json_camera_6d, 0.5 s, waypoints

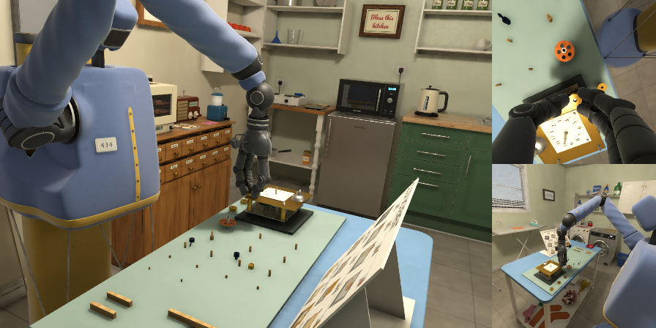R 15 72 1134, -9 96 27, -56 -27 78, 12, tips 0 -19 177, 15 15 178, -15 16 178. Base. Camera 472, 8 -96 -26
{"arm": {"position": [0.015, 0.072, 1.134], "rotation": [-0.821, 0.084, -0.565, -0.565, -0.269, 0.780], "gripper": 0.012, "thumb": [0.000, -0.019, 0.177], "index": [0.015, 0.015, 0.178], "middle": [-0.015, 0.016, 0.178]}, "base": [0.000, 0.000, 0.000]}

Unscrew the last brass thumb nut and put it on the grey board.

{"arm": {"position": [0.016, 0.072, 1.136], "rotation": [0.019, 0.275, -0.961, -0.996, -0.083, -0.044], "gripper": 0.000, "thumb": [0.000, -0.011, 0.174], "index": [0.015, 0.010, 0.176], "middle": [-0.015, 0.011, 0.176]}, "base": [0.000, 0.000, 0.000]}
